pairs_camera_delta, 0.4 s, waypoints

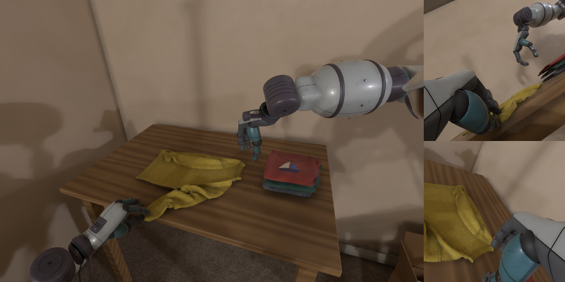R 131 33 765, 5 88 48, -33 -44 84, 54, tips 21 21 153, 30 95 155, 6 95 155. L -227 240 714, 47 16 87, -27 96 -3, 0, tips 21 -50 154, 30 -68 156, 6 -64 156. Base. Camera 551, -5 -88 -48

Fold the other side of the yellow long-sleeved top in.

R: position x=+0 y=+0 z=+0 grip=-1 thumb thumb_x=+0 thumb_y=+1 thumb_z=+0 index index_x=+0 index_y=+0 index_z=+0 middle middle_x=-1 middle_y=+1 middle_z=+1 | L: position x=-3 y=-8 z=-7 rotation rx=-0.5 ry=+0.1 rz=+1.0 thumb thumb_x=+2 thumb_y=-18 thumb_z=-6 index index_x=-1 index_y=+13 index_z=-5 middle middle_x=+1 middle_y=+7 middle_z=-4 | base forward=+0 left=+0 turn_left=+0.0
